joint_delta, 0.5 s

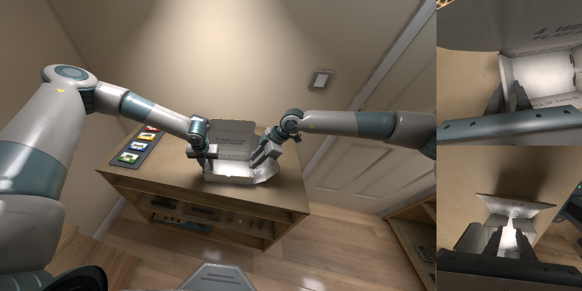R joints 92 41 -105 109 -85 57 -25, 574 -112 83, 1 36 -93, -100 1 -1, 37. L joints 100 27 -122 115 -105 56 -89, 563 99 33, 17 -8 -98, -2 -100 8, 29. Torso joints 746. Base. Camera 136 7 615, 71 7 -70, 10 -100 0

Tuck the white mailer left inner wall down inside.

R495498497497498499498501 L509476491496506541519478 B500500500
